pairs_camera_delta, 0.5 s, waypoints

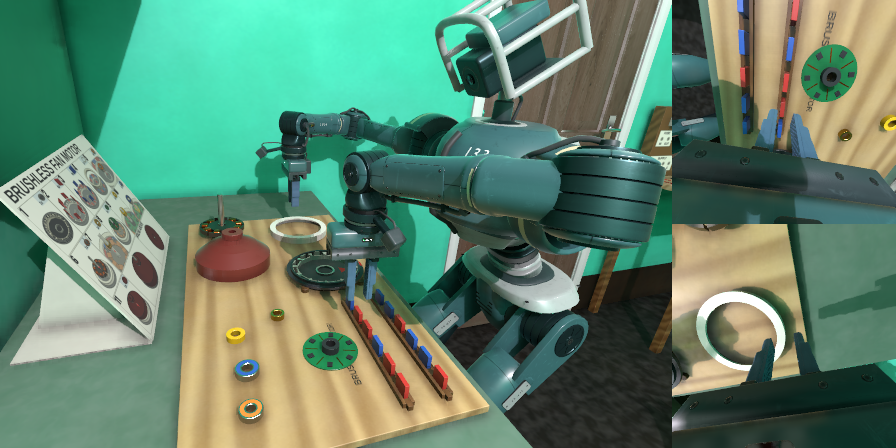R -118 -67 1082, -4 93 37, -30 -37 88, 28. L 39 114 659, -5 93 37, -98 4 -21, 20. Base. Camera 431, 5 -92 -38

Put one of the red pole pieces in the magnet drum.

R: position x=+0 y=+0 z=+0 | L: position x=-1 y=+15 z=+7 rotation rx=+0.3 ry=-5.1 rz=-2.1 | base forward=+0 left=+0 turn_left=+0.0
